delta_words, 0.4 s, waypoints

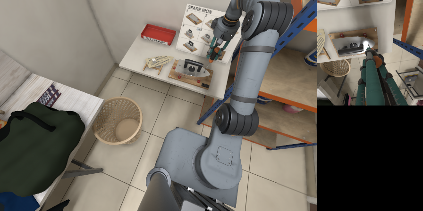R 317 588 580, 1 100 1, 97 -1 25, 38. Base. Camera 809, 0 92 40, 100 0 0

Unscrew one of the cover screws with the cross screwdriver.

R left 4 down 2 near 2 tipnear 1 ccw 56 close 14 B501500500
